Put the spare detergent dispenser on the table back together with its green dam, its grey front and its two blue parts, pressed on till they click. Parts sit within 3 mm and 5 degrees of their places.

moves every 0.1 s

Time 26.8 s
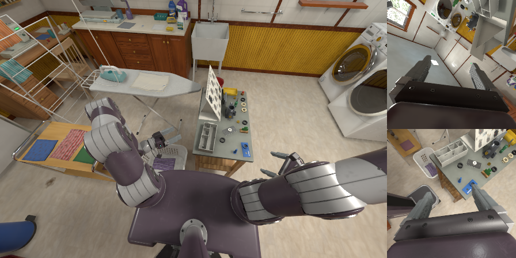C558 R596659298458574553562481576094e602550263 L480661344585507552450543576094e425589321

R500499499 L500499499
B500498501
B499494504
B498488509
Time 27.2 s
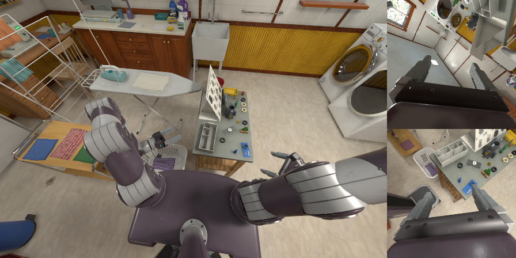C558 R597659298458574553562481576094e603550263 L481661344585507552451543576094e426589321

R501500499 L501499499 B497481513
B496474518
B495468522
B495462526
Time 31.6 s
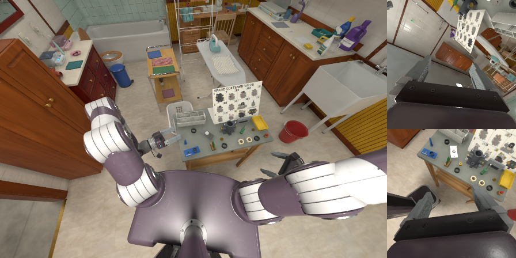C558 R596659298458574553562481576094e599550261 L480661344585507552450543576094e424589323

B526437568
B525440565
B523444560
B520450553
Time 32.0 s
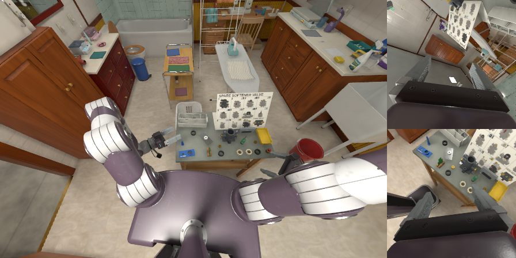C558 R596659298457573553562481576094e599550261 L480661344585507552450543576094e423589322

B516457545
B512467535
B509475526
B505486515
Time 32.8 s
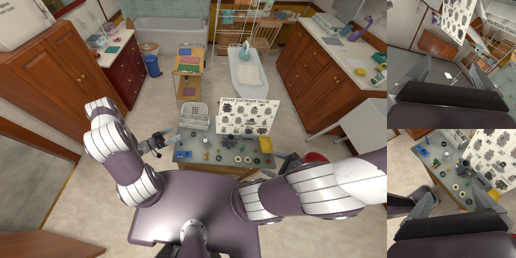C558 R597659298458574553562481576094e603549263 L481661344585507552451543576094e426589321

hold
hold
hold
hold
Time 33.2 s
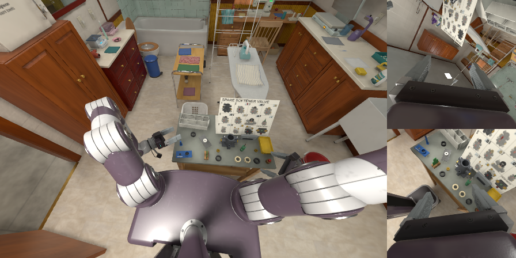C558 R596659298458574553562481576094e602550263 L480661344585507552450543576094e425589321

hold
R499500499 L499501499
R500505499e500505500 L500505499e500505500
R500511499e500512500 L500511499e500511500
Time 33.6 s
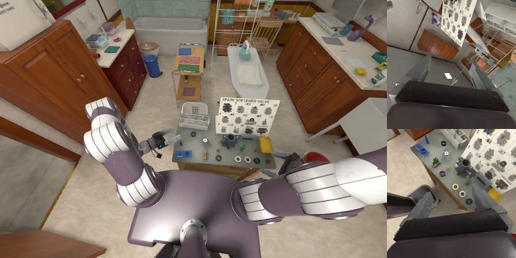C558 R596660298458574553562481576094e603549263 L480661344585507552450543576094e425589321

R500518500e500518500 L500517499e500518500
R500522500e502522501 L500522500e500523501
R499526499e504525501 L500526500e500527501
R499524499e502524500 L500524499e500525500
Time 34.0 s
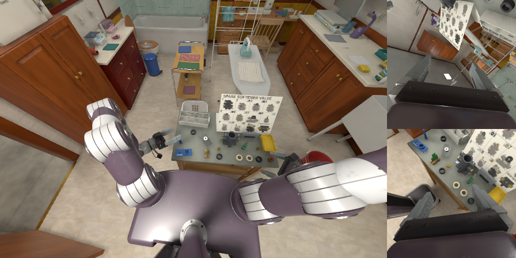C558 R596661298458574553562481576094e604550263 L481663344585507552451543576094e425590322

R500523499e500523500 L499522499e499523500
R500521499e499522500 L499521499e500522500
R499521499e499522500 L499522499e500522500
R499521500e499522500 L500521500e501522500
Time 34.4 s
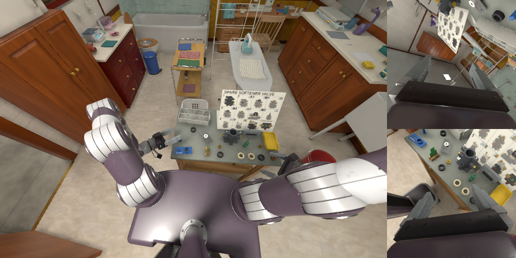C558 R596661298458574553562481576094e604550263 L480663344585507552450543576094e425590322

R500523500e500523500 L500523500e500523500
R500523500e501524500 L500523499e500524500
R500522499e500522500 L499522499e500522500
R500520499e499521500 L499520500e500520500
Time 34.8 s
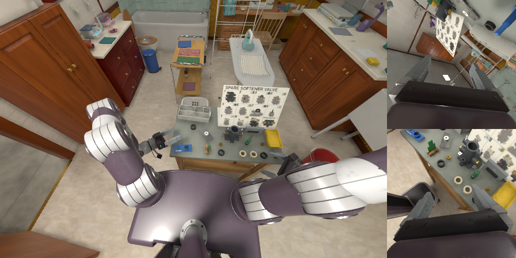C558 R596661298458574553562481576094e604550263 L480663344585507552450543576094e425590321

R500520499e499521500 L500520499e500521500
R499521499e499522500 L500521499e500522500
R499519499e497520499 L500519499e501519499
R500514499e495516499 L500514500e501514498
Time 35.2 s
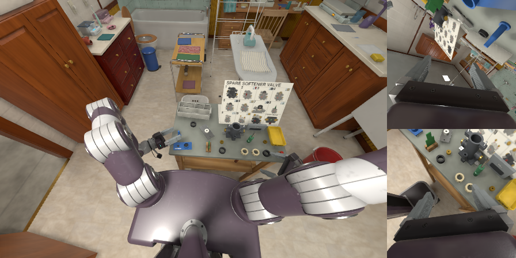C558 R596660298458574553562481576094e603549263 L480662344585507552450543576094e425589321

R500507500e496509499 L500507499
hold
hold
hold
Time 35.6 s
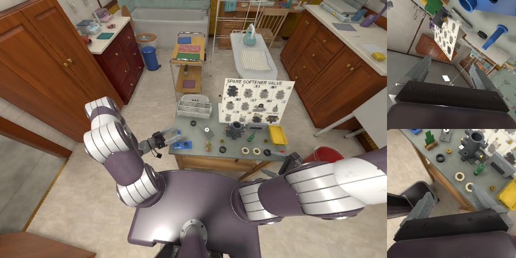C558 R596659298458574553562481576094e602550263 L480661344585507552450543576094e425589321

R500500499
R500500499500500500460
R499500499499498500460
R498500498497495500460
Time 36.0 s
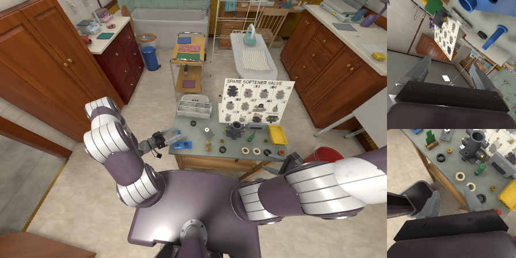C558 R596659298457574551561482577048e602550264 L480661344585507552450543576094e425589321

R494500498492489500486
R489501499488483500500
R484501501485479499500 L499500500
R480501503483476497500
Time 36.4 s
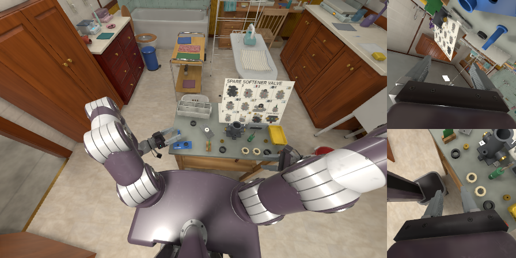C558 R591660298448581525540497592044e599548271 L480661344585507552450543576094e425589321

R477500504483475495500
R475500505484475492500
R475500507487475489500
R475500508489475487500
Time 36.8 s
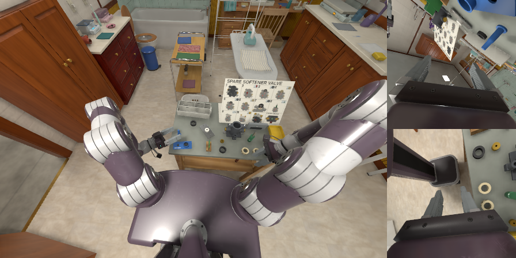C558 R581660301457589488505515599044e587546285 L480661344585507552450543576094e425589321

R474500509491475485500
R474501511493475484500
R473501513496475484500
R473500515500475484500
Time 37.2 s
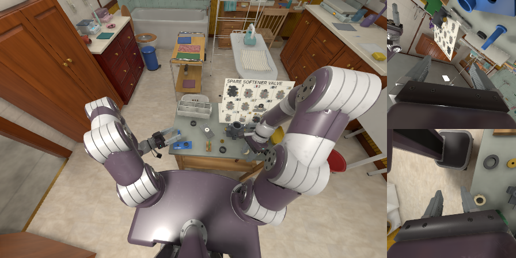C558 R571660307487594469475527593044e570544293 L480661344585507552450543576094e425589321

R473500516504475484500
R472501518507475486500
R471502519509475488500
R471502521510474489500
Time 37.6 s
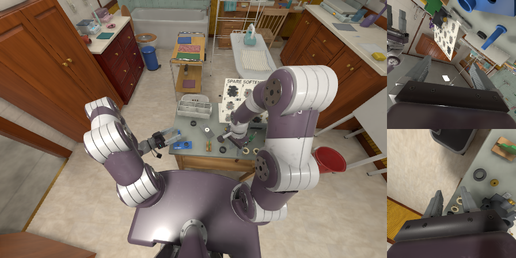C558 R559661315517596480448526581044e553543295 L480661344585507552450543576094e426589321

R470502522512474491500
R470503523514473494500
R469503522514473498500
R468504522513472500500
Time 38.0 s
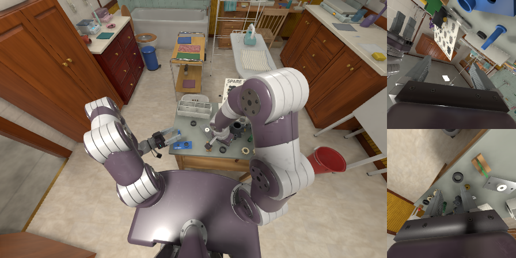C558 R547662324528596503425520563044e541544292 L481661344585507552450543576094e426589321

R469505521512472503500
R470507521512472505500
R473509517510472506500
R477510513507473507500
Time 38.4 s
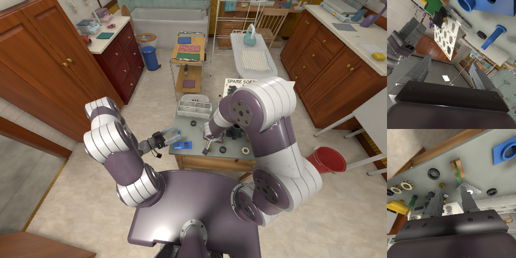C558 R533666333514594530403507525044e537547290 L481661344585507552451543576094e426589321

R484509508504478507500
R492507504503486505500
R498505501502492503500
hold
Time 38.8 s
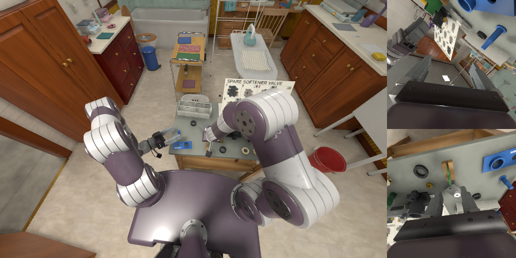C558 R529669335503594535400500507044e539551287 L480661344585507552451543576094e426589321

hold
hold
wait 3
R502499498
hold
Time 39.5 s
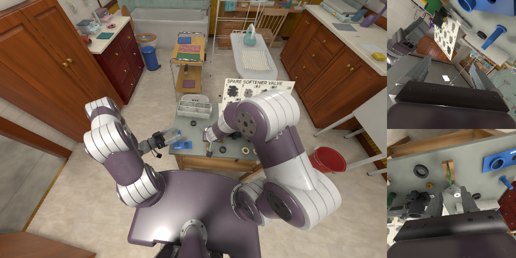C558 R529669335502594535400500507044e540551287 L481661344585507552451543576094e426589321

hold
R501499499
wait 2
R501503500
R501509501
R501516502
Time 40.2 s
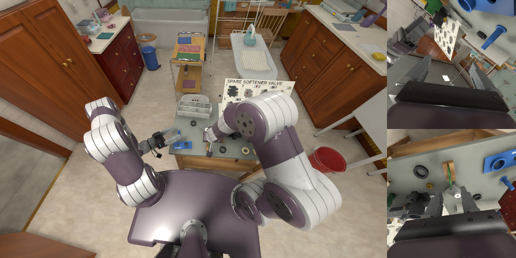C558 R529670335503594535400500507044e540553287 L481661344585507552450543576094e426589321

R501524502500501500500
R501524501
R501518499
R501509499
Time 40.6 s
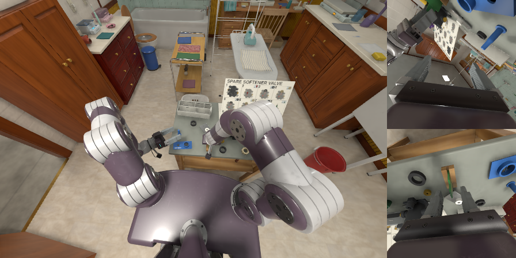C558 R530680336503594534400500508044e539562289 L481661344585507552450543576094e426589321

R501503499
hold
hold
hold
R501500499500500501460
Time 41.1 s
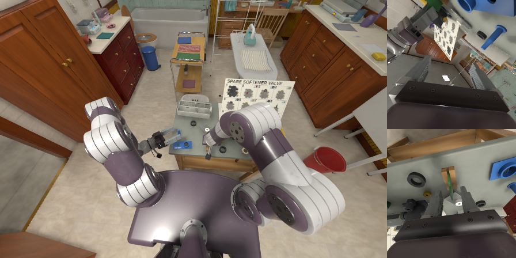C558 R530681336503594534400500508044e539563289 L481661344585507552451543576094e426589321

R501500499500500501460
R500499499500500500475
R500499499
hold
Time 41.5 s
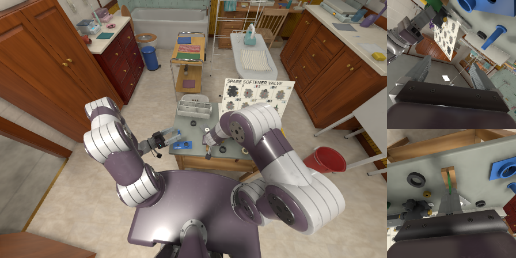C558 R529681336503594534400500508003e539563289 L480661344585507552450543576094e426589321

hold
R501498499
R501492499
R501485500
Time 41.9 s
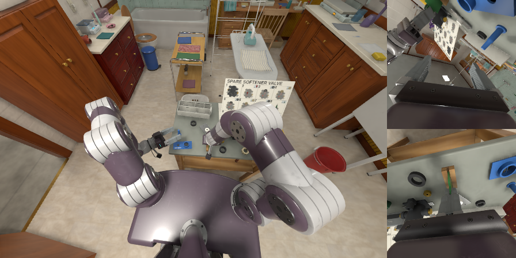C558 R530679336503594534400500508003e540562289 L480661344585507552451543576094e426589321

R499476505
R497471512
R493471526500501500500
R489476540500502500500
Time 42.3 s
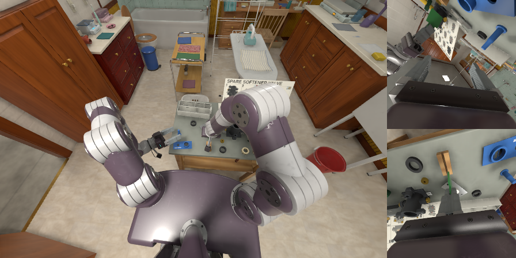C558 R527668344503594534400500509003e538552293 L480661344585507552450543576094e426589321

R486482548500502500500
R486487551500502500500
R486489551
R485489551501501500500
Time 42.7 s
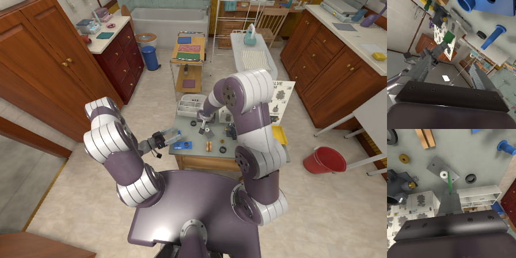C558 R522663364504594534401500511003e535552304 L481661343585507552450543576094e426589320

R484491551501501500500
R484494552501501501500
R484496553501501501500
R485499553501502501500
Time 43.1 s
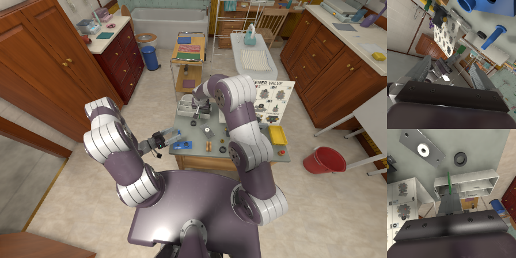C558 R515661386505594534401500513003e532562313 L481661344585507552450543576094e426589321

R486503549
R488507544501501500500
R492510529501501500500
R496511514
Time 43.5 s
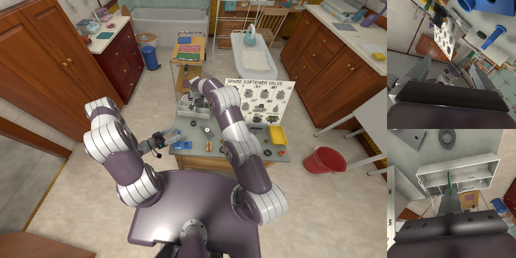C558 R511664401505594533401500515003e530578322 L481661343585507552450543576094e426589320

R499506504
hold
R501500499
hold
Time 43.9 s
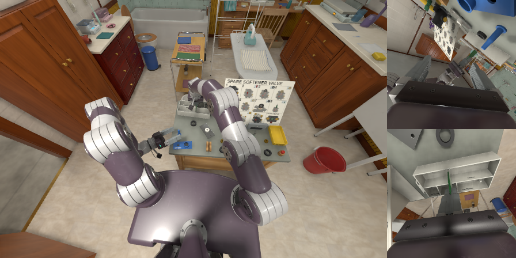C558 R511666402505594534401500515003e529580323 L481661343585507552450543576094e426589320

hold
hold
hold
R502503500501501500500
R503507501502502500500
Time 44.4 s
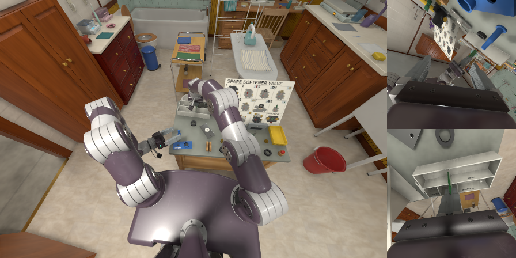C558 R511667403506594535401500516003e529581323 L481661343585507552451543576094e426589321

R503510501
R503511500
R502515500501500500500
R501519500
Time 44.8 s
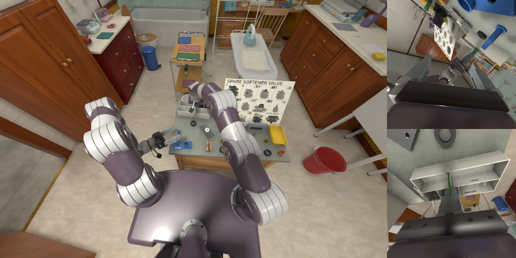C558 R512673403506593536401500517003e529584324 L481661343585507552450543576094e426589320

R500521499
R500520499
R501515499
R501509499
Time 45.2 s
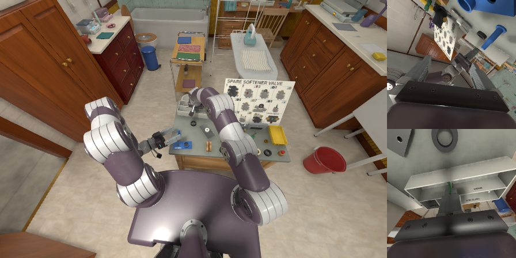C558 R512681403506593536401500517003e528589326 L481661343585507552450543576094e426589320

hold
hold
R501499499
hold
hold
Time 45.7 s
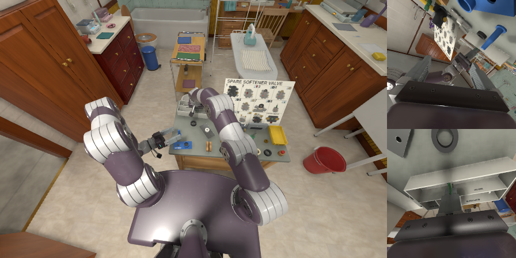C558 R512681403506593536401500517003e528590326 L481661343585507552451543576094e426589321

R501499499500500500519
hold
hold
hold
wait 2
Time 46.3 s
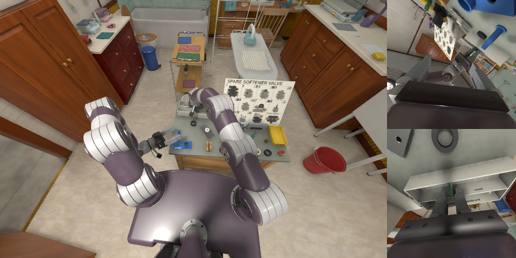C558 R512681403506593536401500517022e528590326 L481661343585507552451543576094e426589320

hold
R501492498500500500522
R502483498500501500500
R506473497500505500500
R513467495500510500500
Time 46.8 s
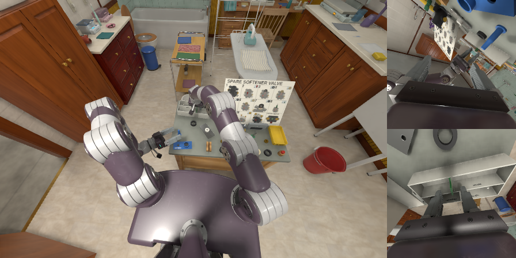C558 R513675403507593536402500520044e529586325 L481661343585507552451543576094e426589320

R528467490500517500500
R543471485500521499500
R551477482500522499500
R554482482500522500500
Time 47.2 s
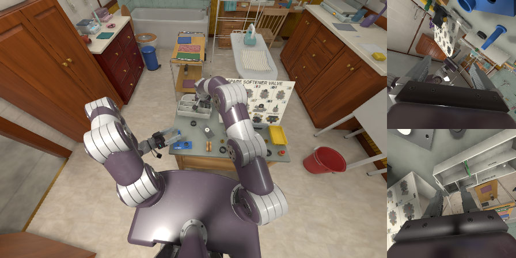C558 R527663398516593533410500544044e535573321 L481661343585507552451543576094e426589321

R556486481500521500500
R556487481500520499500
R556489480500520499500
R557491480500520499500
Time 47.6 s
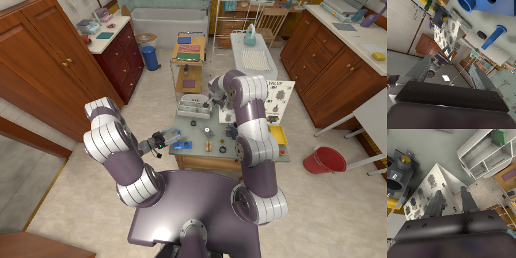C558 R549658391525593528427499568044e544564318 L480661343585507552451543576094e426589320

R557493480500520499500
R557495480499520499500
R557496480499520500500
R556497480500520500500
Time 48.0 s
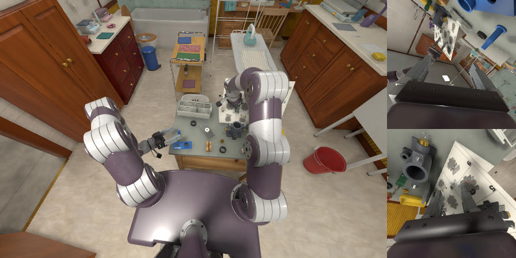C558 R572656383532593520448499586044e554560316 L480661343585507552451543576094e425589320

R556499480500520499500
R556501480500520499500
R556503480500521499500
R554506480500522499500
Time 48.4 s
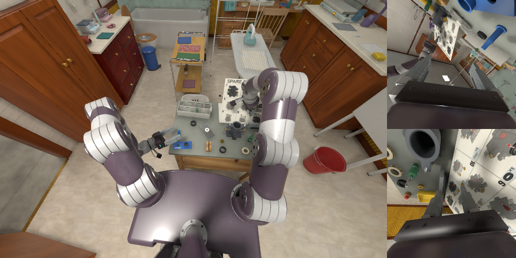C558 R595656375536593510475499597044e565559315 L480661343585507552451543576094e425589321

R551512481500522499500
R545517483500522499500
R530518488499518499500
R515515493499512499500
